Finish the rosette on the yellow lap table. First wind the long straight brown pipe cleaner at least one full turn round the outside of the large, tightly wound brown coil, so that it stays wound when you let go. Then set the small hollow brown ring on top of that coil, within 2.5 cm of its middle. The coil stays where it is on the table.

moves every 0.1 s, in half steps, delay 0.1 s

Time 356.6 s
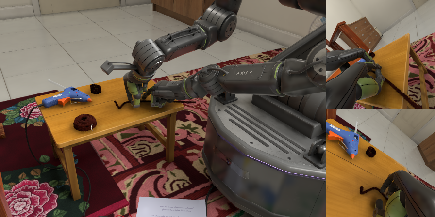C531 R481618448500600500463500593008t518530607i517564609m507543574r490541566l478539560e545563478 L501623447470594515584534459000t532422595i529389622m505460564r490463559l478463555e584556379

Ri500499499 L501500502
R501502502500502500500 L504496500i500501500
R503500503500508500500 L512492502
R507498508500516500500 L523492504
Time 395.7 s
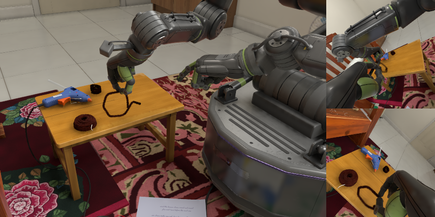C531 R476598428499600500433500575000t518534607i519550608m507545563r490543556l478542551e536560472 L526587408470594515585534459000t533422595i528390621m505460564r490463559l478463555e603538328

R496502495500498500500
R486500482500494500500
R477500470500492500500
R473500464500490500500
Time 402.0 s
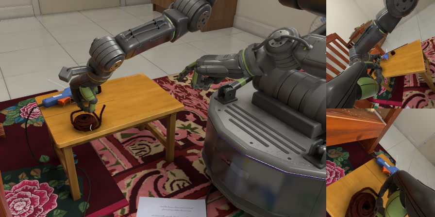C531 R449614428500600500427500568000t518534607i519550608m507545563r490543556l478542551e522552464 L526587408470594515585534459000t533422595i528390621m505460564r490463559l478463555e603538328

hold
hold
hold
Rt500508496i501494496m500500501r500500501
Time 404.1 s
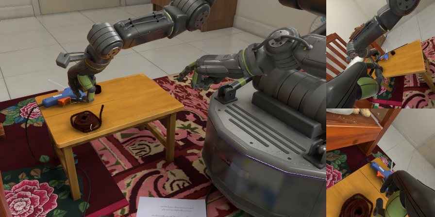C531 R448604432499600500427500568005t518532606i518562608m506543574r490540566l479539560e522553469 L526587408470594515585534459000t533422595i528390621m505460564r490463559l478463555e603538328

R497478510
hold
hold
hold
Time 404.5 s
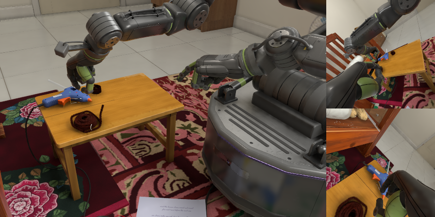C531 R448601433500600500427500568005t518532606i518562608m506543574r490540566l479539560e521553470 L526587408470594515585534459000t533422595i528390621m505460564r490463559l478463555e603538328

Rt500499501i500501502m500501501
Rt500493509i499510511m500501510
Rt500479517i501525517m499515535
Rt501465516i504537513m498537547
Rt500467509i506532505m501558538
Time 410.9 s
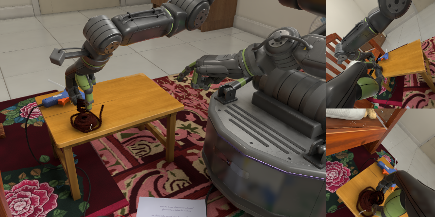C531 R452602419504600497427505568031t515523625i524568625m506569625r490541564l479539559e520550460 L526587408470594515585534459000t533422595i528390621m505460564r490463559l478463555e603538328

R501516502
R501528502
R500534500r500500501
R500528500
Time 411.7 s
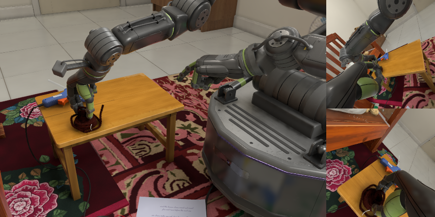C531 R452608419504600497427505568030t515523625i524568625m506568625r490541565l479539559e521550459 L526587408470594515585534459000t533422595i528390621m505460564r490463559l478463555e603538328

Rt500499500i500502500m500502500
Rt500495500i500506500m500507500
Rt500493500i500509500m500509500r500500501l500500501
Rt500493500m500508500
Rt500496500m500504500
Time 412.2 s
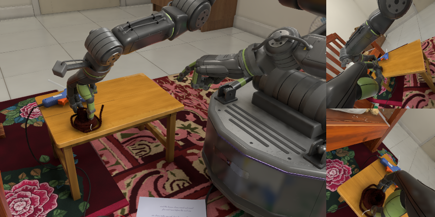C531 R452608419504600497427505568043t515518625i524575625m506576625r491541566l479539559e521550459 L526587408470594515585534459000t533422595i528390621m505460564r490463559l478463555e603538328

hold
hold
R500496500
R500476500
R501450502
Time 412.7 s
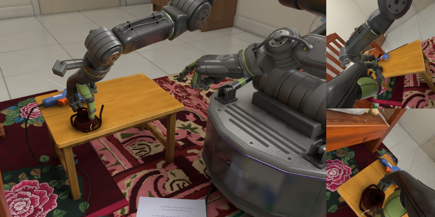C531 R452606419504600497427505568048t515515625i524578625m506578625r491541566l479539560e521550459 L526587408470594515585534459000t533422595i528390621m505460564r490463559l478463555e603538328

R512430508
R527422515
R549428526e512516541
R563438535
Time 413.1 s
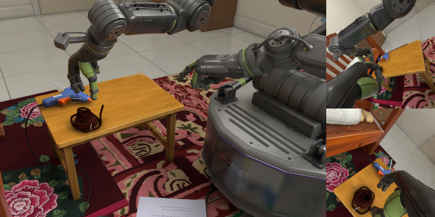C531 R457590422504600496427505568048t515515625i524578625m506578625r491541566l479539560e522552465 L526587408470594515585534459000t533422595i528390621m505460564r490463559l478463555e603538328

R565450534
R559456528e532520520
R546466523500500500500e551526486
R533478519e560524466
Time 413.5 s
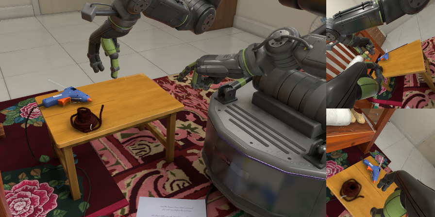C531 R469579428503600496427505568048t515515625i524578625m506578625r491541566l479539560e530558469 L526587408470594515585534459000t533422595i528390621m505460564r490463559l478463555e603538328

R518490512e537514474
R507498506e511502489
hold
hold
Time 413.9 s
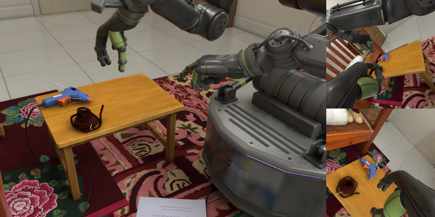C531 R472578430504600496427505568048t515515625i524578625m506578625r491541566l479539560e535559466 L526587408470594515585534459000t533422595i528390621m505460564r490463559l478463555e603538328

hold
hold
hold
hold
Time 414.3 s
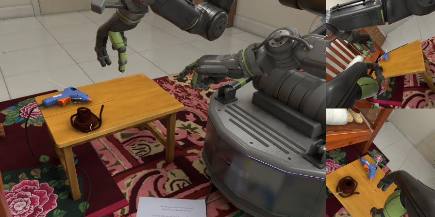C531 R472578429504600496427505568048t515515625i524578625m506578625r491541566l479539560e535559466 L526587408470594515585534459000t533422595i528390621m505460564r490463559l478463555e603538328

hold
hold
hold
hold
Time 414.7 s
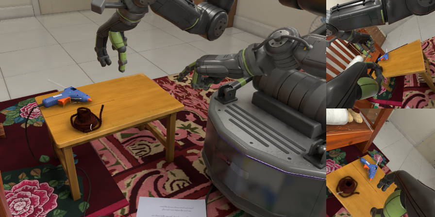C531 R472578429504600496427505568048t515515625i524578625m506578625r491541566l479539560e535559466 L526587408470594515585534459000t533422595i528390621m505460564r490463559l478463555e603538328

done
